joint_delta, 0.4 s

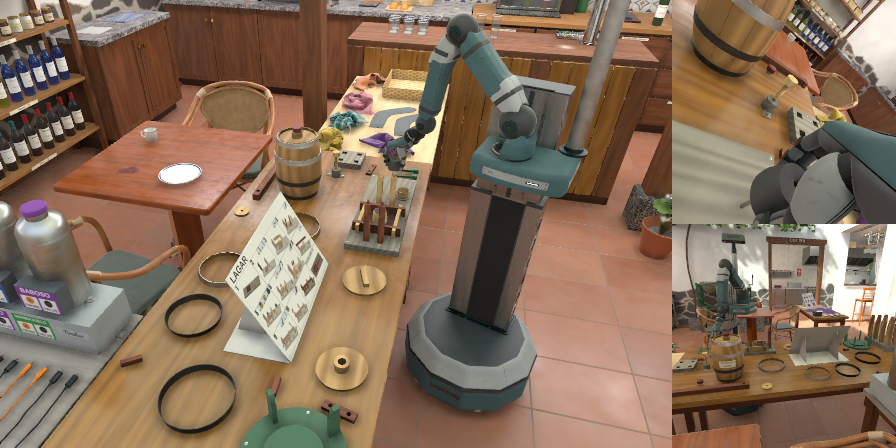R joints 100 38 133 -28 0, 1 -442 112, 0 0 -100, -16 -99 0, 48, tips 15 14 124, 21 77 125, 4 78 125. Torso joints 758. Base. Camera 1605 307 1049, -69 -44 -57, -54 84 0

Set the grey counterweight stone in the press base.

R496522489488501485t502524495i499484497m500491498 B500500500
